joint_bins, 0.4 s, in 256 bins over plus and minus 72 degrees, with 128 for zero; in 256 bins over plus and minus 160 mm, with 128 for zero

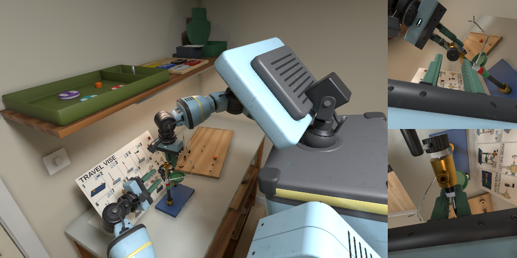R joints 120 10 -110 70 -71 84 -37, 542 -62 222, -1 -7 -100, 100 4 -1, 13. L joints 53 18 -24 79 -67 71 -134, 540 53 237, 2 -100 0, -42 -1 -91, 36. Torso joints 493. Base. Camera 86 508 782, 45 -75 -48, -87 -49 -4

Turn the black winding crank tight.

128 128 128 128 128 128 128 0 131 133 120 128 136 123 205 83 128 128 128 128
